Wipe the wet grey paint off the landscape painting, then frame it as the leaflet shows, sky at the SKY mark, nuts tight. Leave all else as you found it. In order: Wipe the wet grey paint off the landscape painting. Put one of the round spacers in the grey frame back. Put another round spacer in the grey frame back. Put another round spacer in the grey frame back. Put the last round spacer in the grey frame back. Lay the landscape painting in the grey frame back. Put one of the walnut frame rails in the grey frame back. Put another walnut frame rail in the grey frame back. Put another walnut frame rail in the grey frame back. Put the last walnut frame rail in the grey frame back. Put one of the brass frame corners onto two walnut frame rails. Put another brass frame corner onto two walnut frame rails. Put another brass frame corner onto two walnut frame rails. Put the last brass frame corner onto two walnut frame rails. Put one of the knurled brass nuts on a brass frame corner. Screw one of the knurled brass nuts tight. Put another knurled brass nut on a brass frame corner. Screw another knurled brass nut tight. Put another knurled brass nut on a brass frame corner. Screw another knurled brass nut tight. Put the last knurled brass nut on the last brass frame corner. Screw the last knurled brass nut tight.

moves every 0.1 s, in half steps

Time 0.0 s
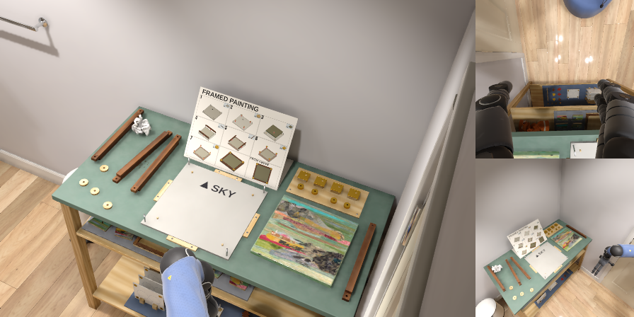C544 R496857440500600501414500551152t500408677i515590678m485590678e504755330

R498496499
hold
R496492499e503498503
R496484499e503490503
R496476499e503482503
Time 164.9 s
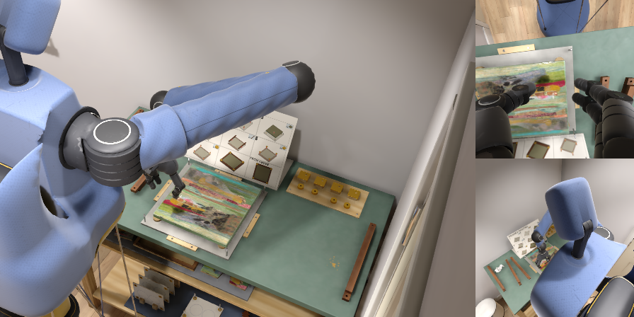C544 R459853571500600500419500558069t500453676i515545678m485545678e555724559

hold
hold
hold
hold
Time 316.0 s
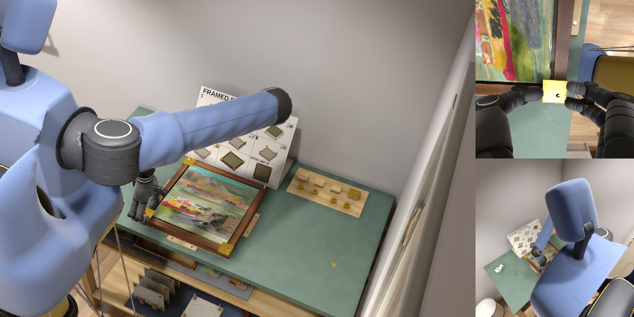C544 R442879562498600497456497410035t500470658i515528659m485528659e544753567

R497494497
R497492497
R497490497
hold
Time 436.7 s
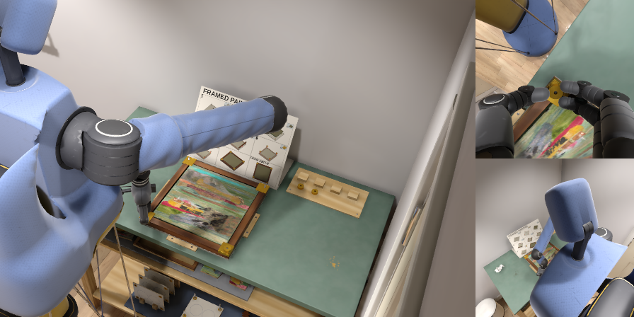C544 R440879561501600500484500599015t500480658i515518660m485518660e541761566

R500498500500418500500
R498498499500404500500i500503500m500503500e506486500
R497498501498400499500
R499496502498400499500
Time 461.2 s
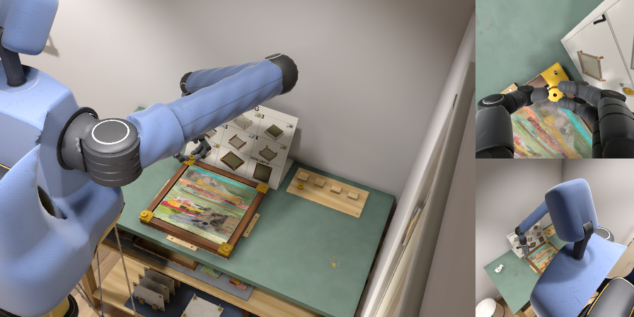C544 R478874632500600500589500545013t500479658i515514660m485516660e545727571

R481510536
R486508527
R490510516
R493512508
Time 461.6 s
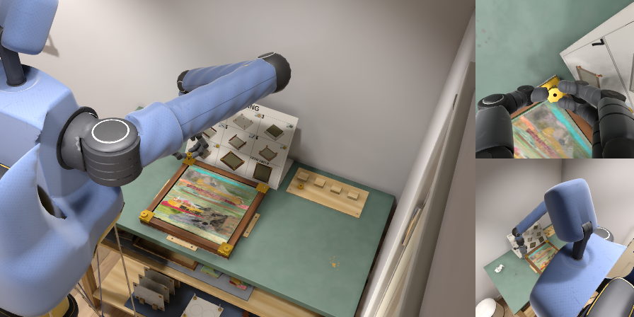C544 R476877637500600500589500545013t500479658i515514660m485516660e540729575

R497510503
R497504501
R496502499
R497502497
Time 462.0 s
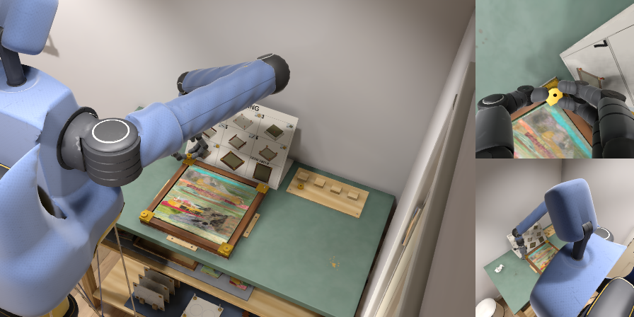C544 R475878637500600500589500545013t500479658i515514660m485516660e540730576

hold
R499500497
hold
R498500499
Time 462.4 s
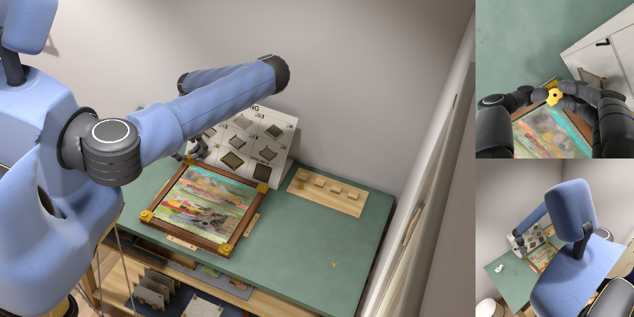C544 R475879637500600501589500545013t500479658i515514660m485516660e540731576

hold
hold
R498498499
hold
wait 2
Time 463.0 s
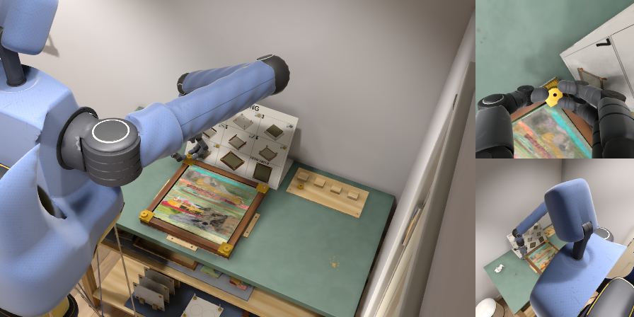C544 R475879637500600501589500545013t500479658i515514660m485516660e540731576

R498500499t500505498i500496497m500494497
R498502499500504500500t500507497i500495497m500493497
R498502499500520500500
R498500499498542499500t500508497i500495498
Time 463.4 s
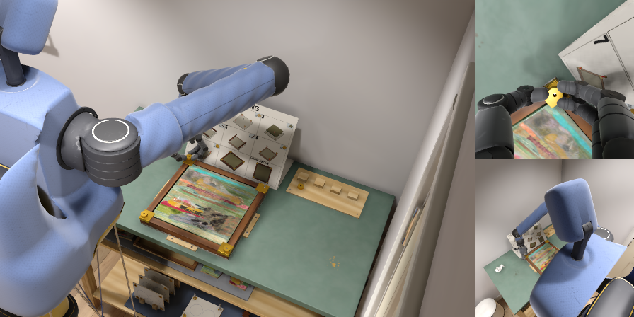C544 R475880637500600500593500536012t500479658i515513659m485514659e540732576

R498500499498572499500
R498500499500594500500
R497500501501602498500
R497500501501604498500e505540487
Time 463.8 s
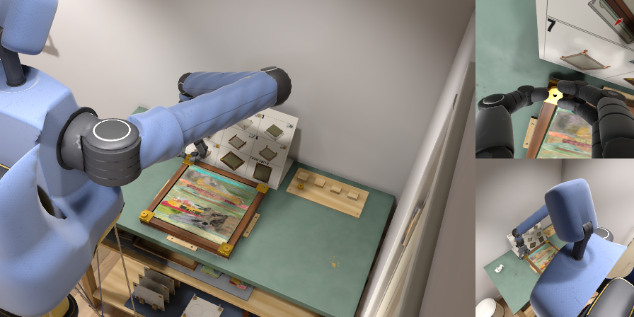C544 R476880637500600500596500472012t500479658i515513659m485515660e542739573

R497500501501602498500
R497500501500604500500
R497500501500604500500
R497500501501602498500
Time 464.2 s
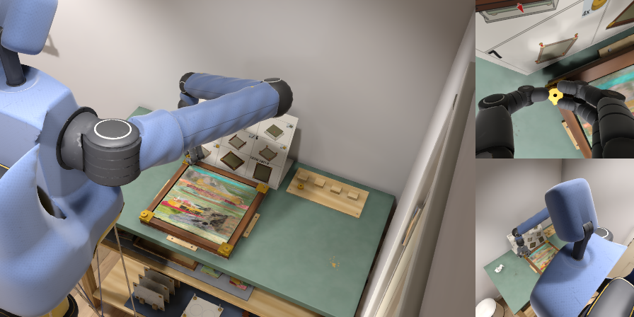C544 R476880637500600500551500414012t500480658i515513659m485515660e544747569

R497500501501602498500e503534486
R497500501501602498500
R497500501500602500500
R497500501500604500500
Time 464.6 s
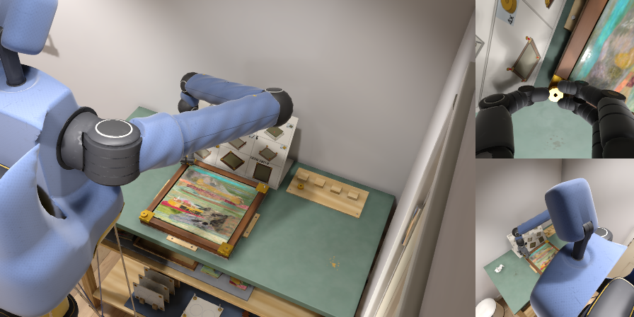C544 R476880637500600500480500402012t500480658i515513659m485516660e544754566

R497500501501604498500
R497500501501602498500e497530490
R497500501501602498500
R495500502500602500500
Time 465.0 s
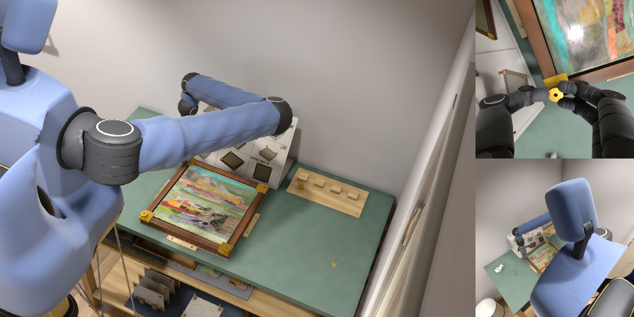C544 R476880637500600500419500441012t500480658i515514659m485515660e545760563

R495500502500604500500
R497500503500604500500e497528490
R497500503501602498500
R497500503501602498500
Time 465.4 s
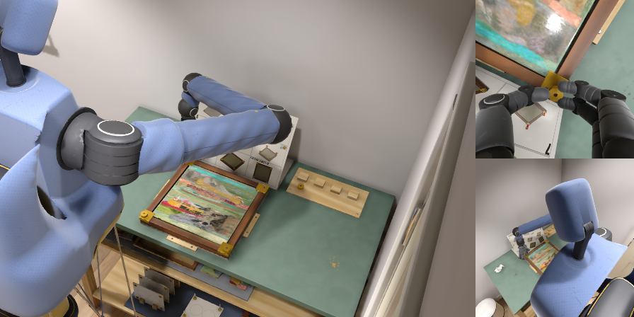C544 R476880637500600500401500510012t500480658i515514659m485515660e544766560

R497500503500604500500
R497500503500604500500
R497500503500604500500e494522494
R497500503501602498500
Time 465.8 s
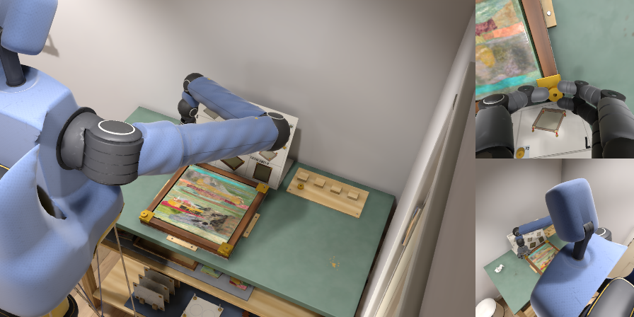C544 R476880637500600500434500575012t500479658i515513659m485514660e544771558

R497500503500602500500
R497500503500604500500
R499500502500600500500
R499500502500594500500e494512498
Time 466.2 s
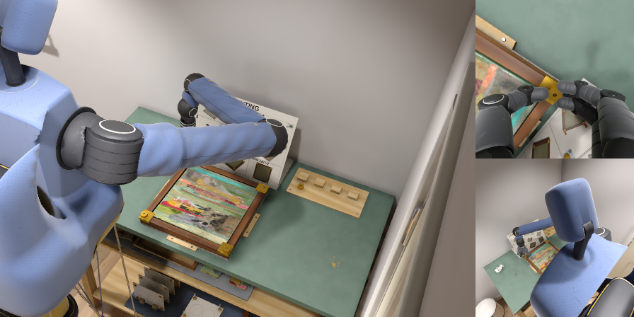C544 R476880637500600500500500600012t500479658i515513659m485514660e542776556

R497500501500586500500t500505498i500497499m500496498e502478511
R497500501500572500500t500501500i500499500m500499500e509450522
R497500501500546500500t500499500i500501500m500501500e509448522
R498498499500504500500t500498500i500503500m500503500
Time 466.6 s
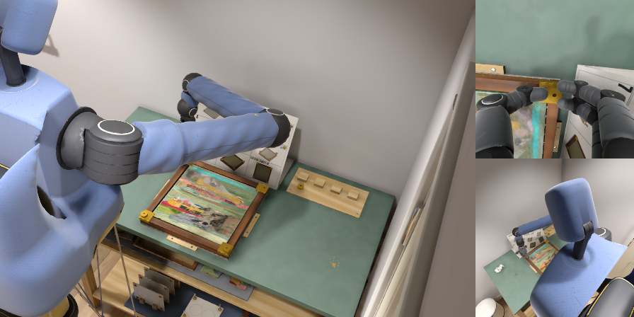C544 R476880637501600500541500591014t500477659i515513659m485515660e544769559

R497498497500462500500t500497500i500504500m500504500
R498498495499426502500t500496500i500507500m500507500
R499498496499406502500i500508501e503474510
R501496498500400500500t500501500i500507501
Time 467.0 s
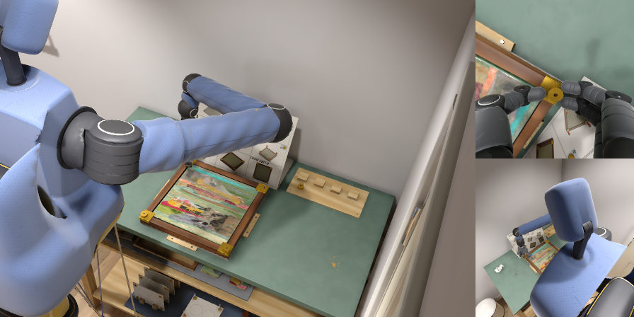C544 R476880637500600500488500599025t500473659i515521659m485521660e545765561

R500496500500400500500i500503501
R497496501500398500500
R499496502500398500500e502468513
R500496500500398500500
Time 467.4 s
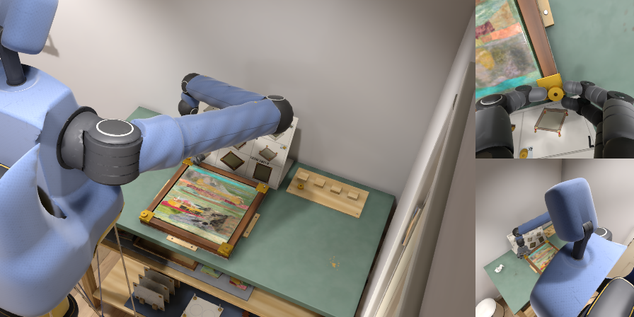C544 R476880637500600500425500566024t500476659i515523660m485522660e545759563

R499496502500398500500
R497498501500398500500e497470516
R497496501500398500500
R497496501498398499500
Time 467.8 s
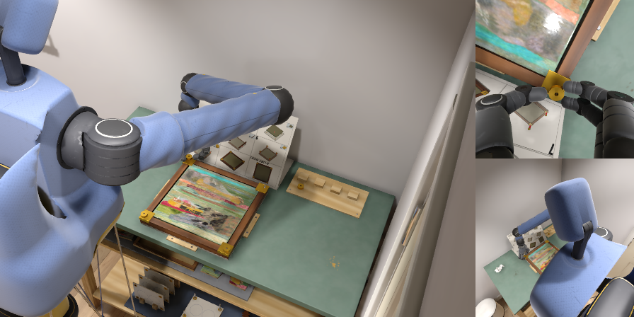C544 R476880637500600500400500497024t500476659i515523660m485522660e545752566

R497496501498398499500e494468517
R497498501500398500500
R497496501500400500500
R496498501500398500500e491464520
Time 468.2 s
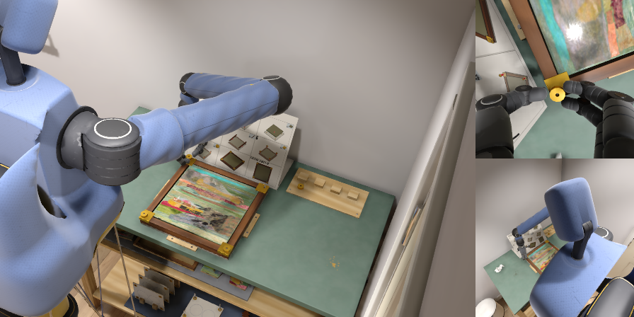C544 R476880638501600500428500431024t500476659i515523660m485522660e543745570

R495496502499398502500
R496496501499398502500
R494496498500396500500
R494496498500394500500e486462521
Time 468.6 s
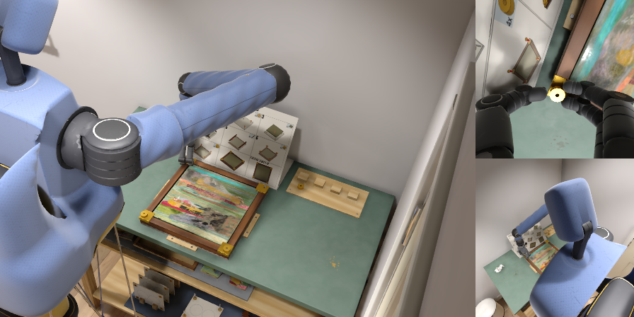C544 R476880638500600500495500400024t500476659i515523660m485522660e541737574

R494496500500394500500
R496496499500394500500
R497498497500394500500e482460521
R497496497499394502500
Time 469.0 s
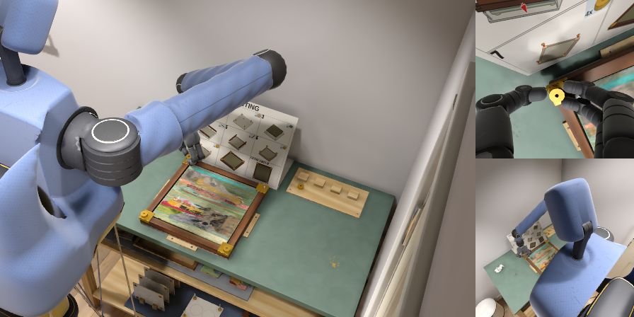C544 R475880638500600500566500425024t500476659i515523660m485522660e537728579

R495496496499394502500
R497496497500394500500
R497496497500394500500e472456526
R497496497500394500500
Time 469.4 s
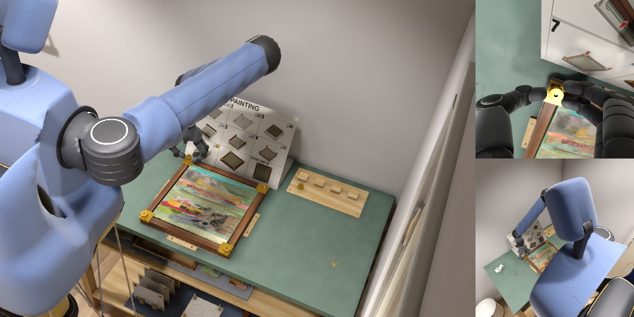C544 R475880638500600500600500493024t500476659i515523660m485522660e532719583

R497496497500400500500
R498498495500420500500e500500500
R499496497500444500500e518528485
R501504496500470500500
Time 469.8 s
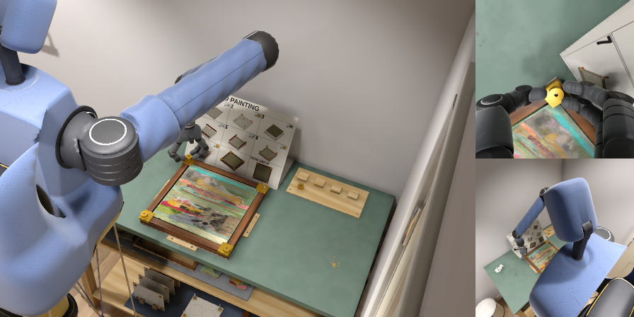C544 R475880637500600500590500544024t500476659i515523660m485522660e531717584

R500506500e514532490
Re511530493
hold
R496498499
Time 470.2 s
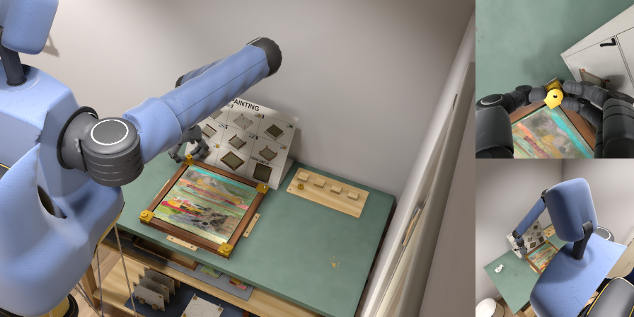C544 R475881637500600500589500545024t500476658i515523660m485522660e533721583

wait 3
R498500499
hold
hold
R496496499t500505501i500495500m500496501
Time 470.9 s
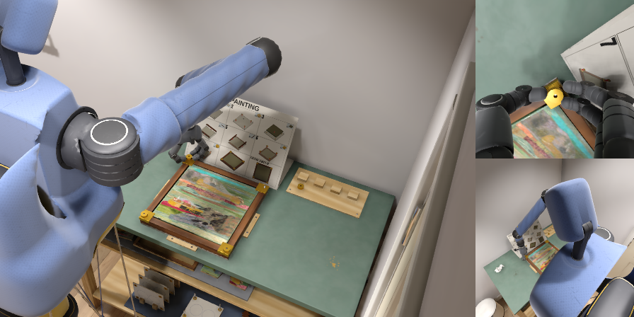C544 R475881637500600500589500545023t500476658i515523660m485522660e533721583

R496492499
R498492499t500505500i500495500m500495500
R498494499500504500500t500499500i500495500m500495500
R498496499500522500500t500498499i500495500m500498500
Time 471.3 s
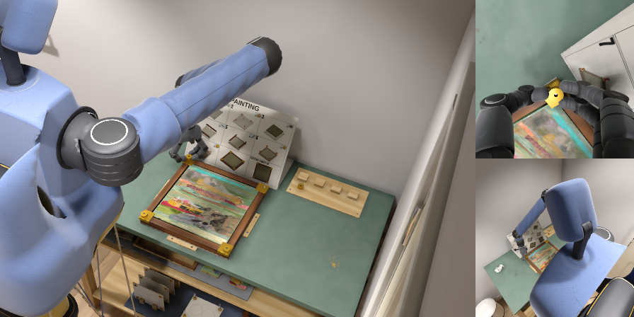C544 R475880637500600500590500543016t500479660i515517660m485518661e533720582

R497496501500542500500t500501498i500499499m500499499e519538481
R497496501500564500500t500505497i500499498m500498498e526560473
R498498499500580500500t500508497i500498498m500495497
R497498501501590498500t500508496i500497498m500494497
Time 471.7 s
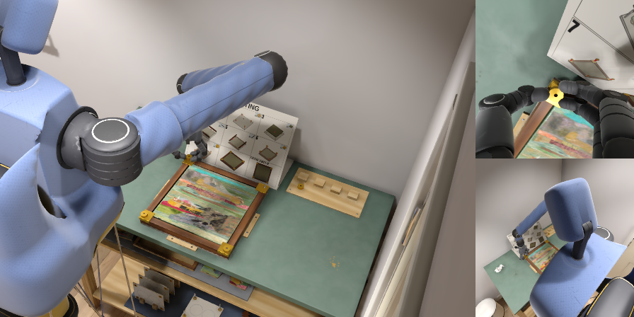C544 R475880637500600500600500495014t500480658i515516659m485517660e538729578

R497496501501598498500t500507497i500496498m500494497
R497496501500604500500t500507497i500496498m500493497
R499496502500608500500
R499496502500608500500
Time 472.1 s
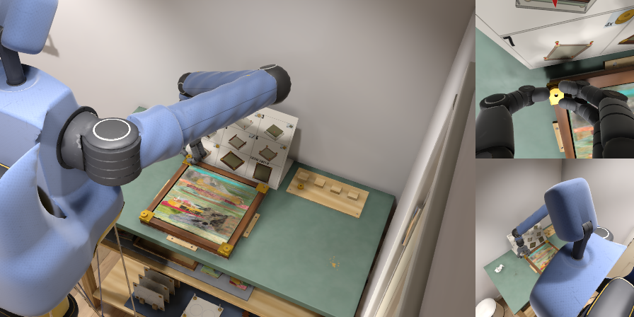C544 R475880638500600500569500428013t500481658i515515659m485517660e541738573

R499498502501606498500
R499496502501606498500e505536487
R499496502501602498500
R499498502500594500500e503520491
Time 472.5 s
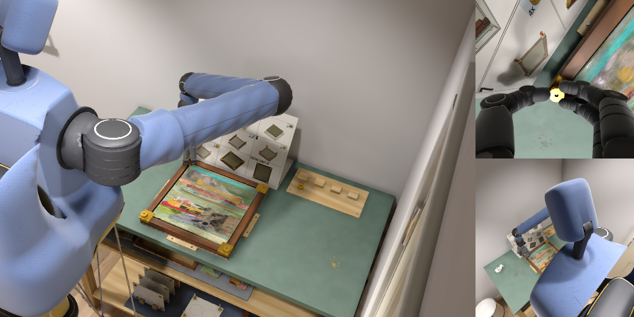C544 R476880638500600500501500400012t500481658i515515659m485518660e543746570

R500496500500588500500
R500496500501590498500e503520491
R500496500501598498500
R500496500500602500500
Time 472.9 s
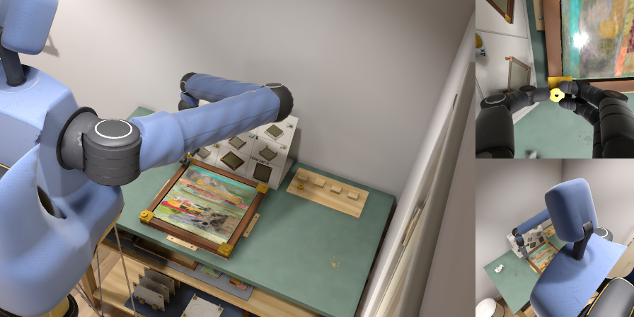C544 R476880638500600500438500421013t500482658i515516659m485518660e544750567

R498496499500602500500e503530486
R498496499501602498500
R497496501501602498500
R497496501500602500500
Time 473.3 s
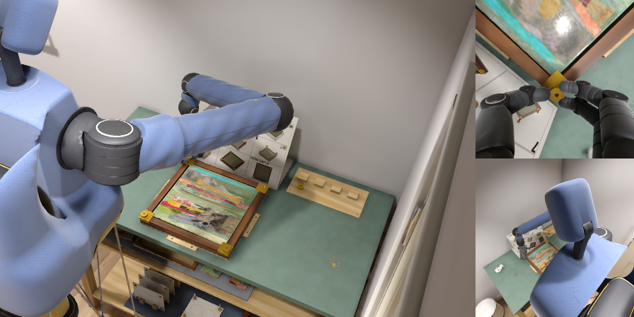C544 R476880637500600500401500484012t500482658i515516659m485518660e545757564

R497496501500602500500e500528487
R498496499500602500500
R497496501501602498500
R497496501501602498500
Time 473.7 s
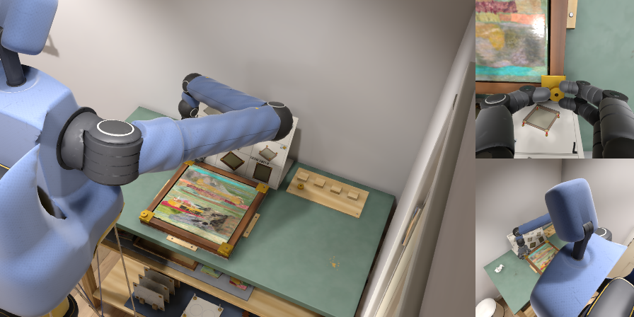C544 R476880637500600500412500547012t500482658i515516659m485517660e545763561

R497496501500602500500e496522492
R497496501500602500500
R497496501500602500500
R497496501500602500500
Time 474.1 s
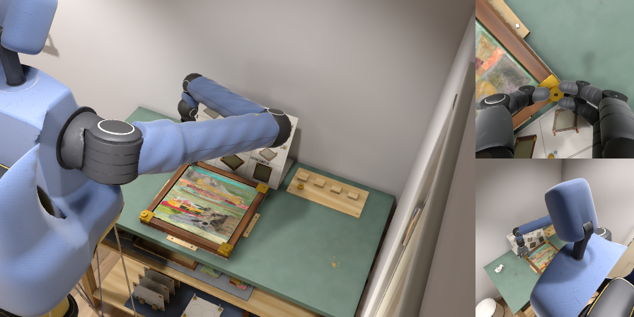C544 R476880636500600500475500597012t500481659i515515659m485516660e544769559

R497496501500602500500
R497496501501598498500t500505498i500497499m500495497e494516498
R497496501500580500500t500502499i500499500m500498499e499488508
R497496501500554500500t500499500i500501500m500501500
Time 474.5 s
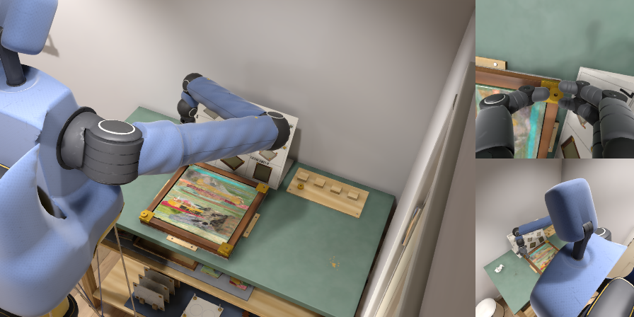C544 R475880637500600500537500593014t500479659i515515659m485516660e544771558

R497496501500512500500t500498500i500503500m500502500
R498498499500468500500t500498499i500504500m500504500
R501496498500432500500t500497500i500505500m500505500
R501496498500410500500
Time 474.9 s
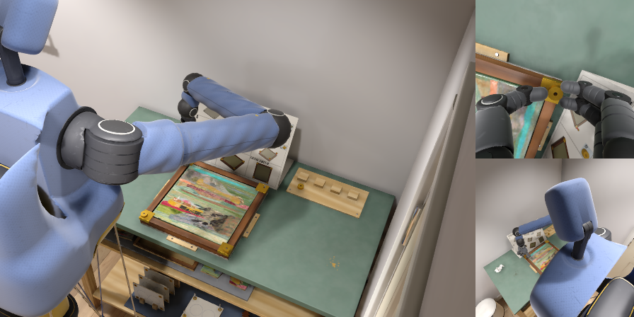C544 R476880637500600500510500599021t500476659i515520659m485521660e544769559

R500496500500400500500t500499500i500503500
R498498499500398500500
R498498499500398500500
R500498500500398500500e502472513
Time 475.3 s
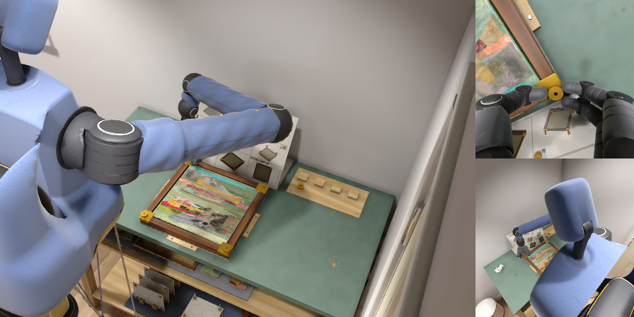C544 R476880637500600500440500580023t500476659i515522660m485522660e545765560

R500496500498398499500
R499496502498398499500
R499496502500398500500i500501501
R497498501499400502500e500470513
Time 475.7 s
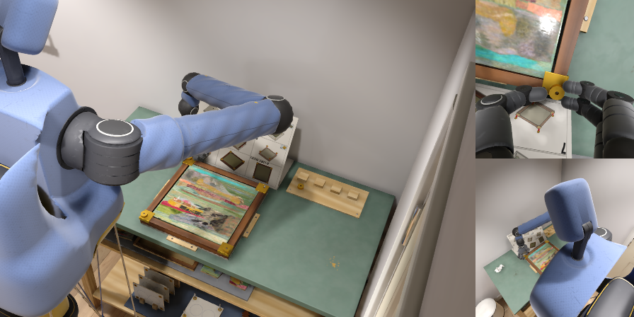C544 R477880637501600500402501519024t500476659i515522660m485522660e545759563

R497496501499400502500
R497496501500398500500
R496498501500398500500
R496498501500398500500e497468516
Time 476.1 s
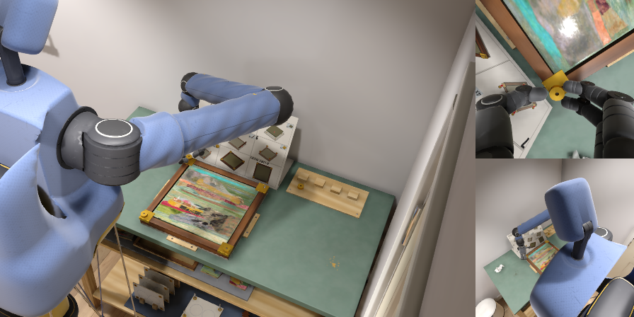C544 R476880638500600500415500448024t500476659i515523661m485522660e544752566

R497496501500398500500
R497496501500398500500
R496498501500398500500e491464520
R494498500500396500500
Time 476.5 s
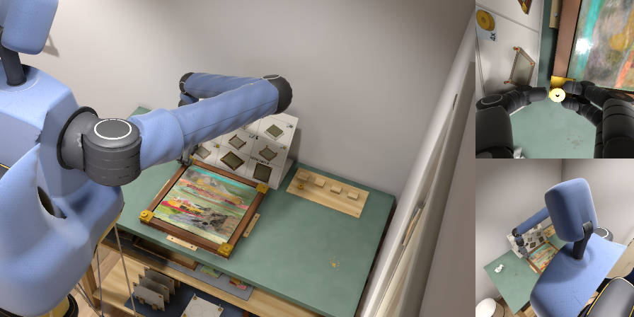C544 R476880638501600500473500404024t500476659i515523661m485522660e543745570

R494494500500396500500
R494496498500394500500
R496496499499394502500
R497498497499394502500e486462521
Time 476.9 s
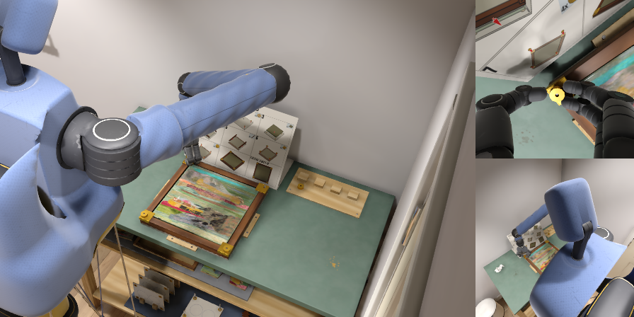C544 R476880638500600500547500412024t500476659i515523661m485522660e541737574

R497498497500394500500
R495496496500394500500
R495496496500394500500
R497496497500394500500e479462524
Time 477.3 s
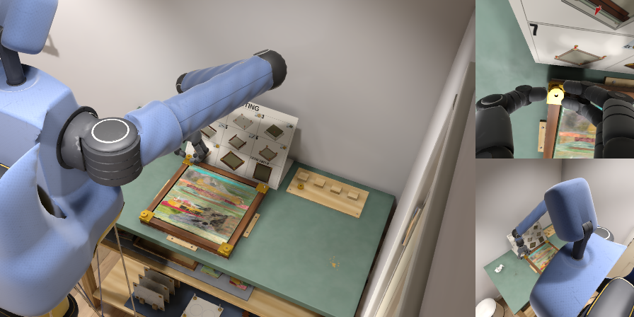C544 R475880638500600500595500470024t500476659i515523661m485522660e537728578

R498498495500396500500
R499496497500398500500t500504500i500496500m500496500
R499496497497414501500t500505500i500494500m500495500
R499498497497436501500t500505500m500495500
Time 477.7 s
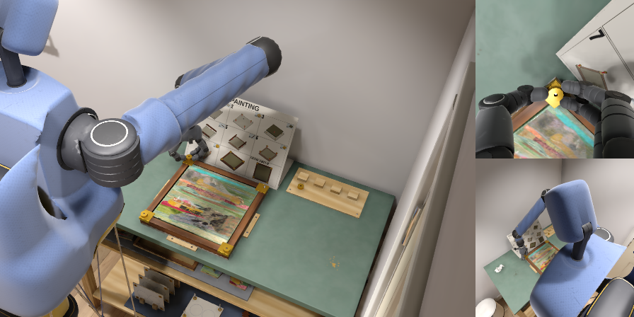C544 R475880637500600500593500536017t500479659i515519661m485519660e533720583

R499496497500466500500t500499500i500494500m500495500e512522489
Ri500494500m500495500
Rt500501498i500499499m500498499
R498498499500500500500t500505498i500498498m500497498
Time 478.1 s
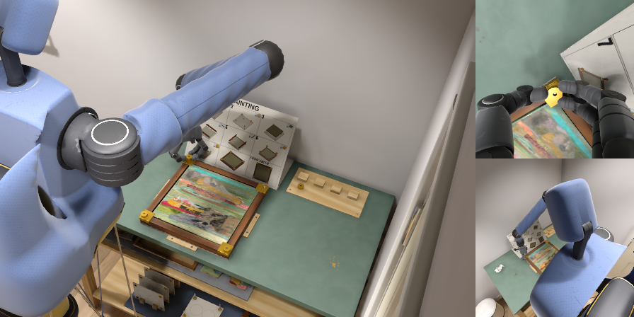C544 R475880637500600500589500545015t500478659i515515660m485516661e535722581

Rt500506497
R496498499m500498498
R496498499500502500500t500506497i500496498m500496498
R498498499500520500500t500505498
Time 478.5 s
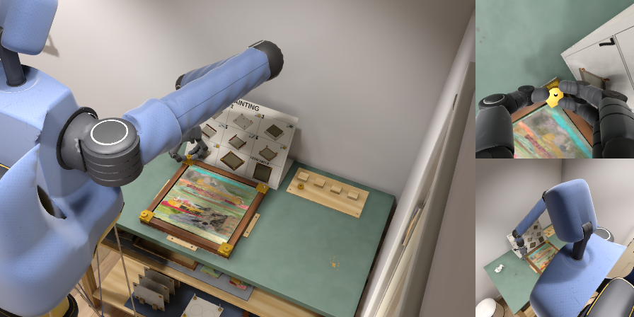C544 R475880637500600500590500544013t500480658i515515660m485516660e535722581

R498496499500542500500
R497496501501568498500
R497496503501590498500t500506497m500495498
R497496503500604500500t500507497i500495498m500494498
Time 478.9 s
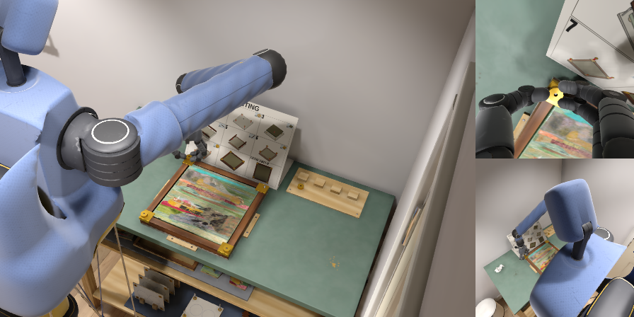C544 R475880637500600500600500491013t500480658i515515660m485516660e537728579

R499496504500606500500m500494497e516542480
R499498504501606498500
R499496504501606498500
R499496504501608498500
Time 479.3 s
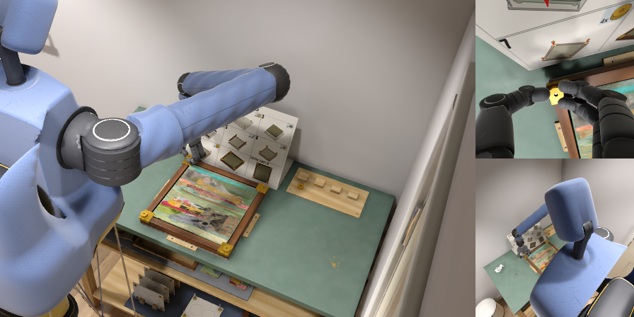C544 R475880638500600500565500424012t500481658i515515660m485516660e541737574

R499498502501606498500e511540481
R501496503501606498500
R499496502500604500500
R501496503500604500500e506538483
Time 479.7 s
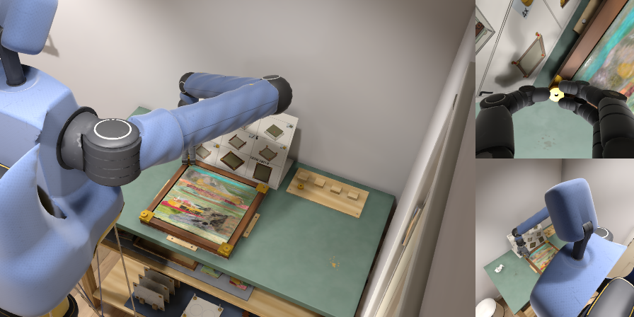C544 R476880638500600500494500400012t500481658i515515660m485517660e543745570

R501496503501602498500
R499496502501602498500
R499496502501602498500e503532486
R500496500501602498500
